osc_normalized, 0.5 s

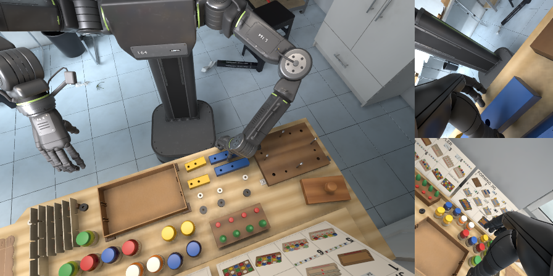R 521 -180 362, 0 0 -100, 97 26 0, 81, tips 13 -10 103, 18 89 104, 3 90 105, -11 90 102, -24 88 86. L 405 214 -21, 20 -21 -96, 95 28 13, 58, tips 13 4 104, 20 -78 105, 5 -57 105, -8 -34 55, -18 -33 50. Base. Camera 759 122 845, -44 3 -90, 8 100 -1

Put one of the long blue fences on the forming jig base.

[0.000, 0.000, 0.000, 0.000, 0.000, 0.000, -1.00, 0.000, 0.000, 0.000, 0.000, 0.000, 0.000, 0.000, 0.000, 0.000, 0.000, 0.000, 0.000, 0.000, 0.000, 0.000, 0.000, 0.000, 0.000, 0.000, 0.000, 0.000, -0.34, 0.000, 0.000, 0.000, 0.000, 0.000, 0.000, 0.000, 0.049, 0.001, 0.000, 0.000, 0.000, 0.000, 0.000, 0.000, 0.000, 0.000, 0.000]
